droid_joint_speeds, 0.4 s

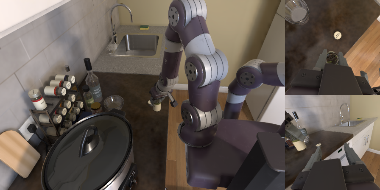R joints -49 39 64 82 0 -92 0, 375 177 81, 66 75 -5, 75 -66 0, 75. L joints 32 8 25 139 2 -19 -2, 319 354 115, 37 24 -90, 54 -84 -1, 37. Torso joints 795. Camera -381 305 738, 76 13 -64, 15 -99 -3

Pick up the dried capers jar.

[0.00, 0.21, -0.21, -0.28, 0.00, 0.28, 0.00, 0.20, -0.43, 0.32, -0.14, -0.52, 0.00, 0.34, 0.01, 0.71, 0.000]
